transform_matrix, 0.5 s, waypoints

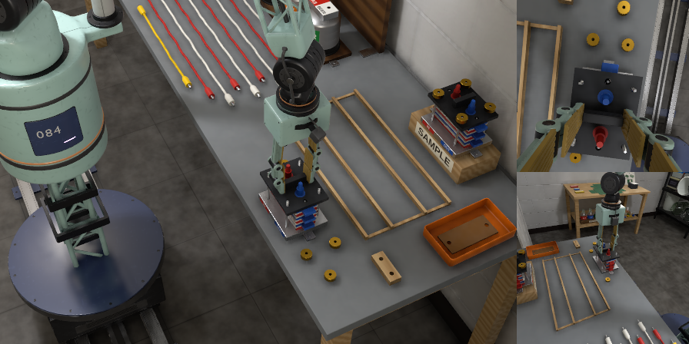R 521 449 127, 0 0 -100, -1 -100 0, 62. Base. Camera 1487 -120 1428, -59 29 -75, 45 89 -1
matrix: 1.000 -0.014 -0.002 0.521 -0.014 -1.000 0.000 0.449 -0.002 0.000 -1.000 0.127; gripper: 0.062
base: 0.000 0.000 0.000

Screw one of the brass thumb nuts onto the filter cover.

matrix: 1.000 -0.005 -0.003 0.519 -0.005 -1.000 0.000 0.449 -0.003 0.000 -1.000 0.154; gripper: 0.065
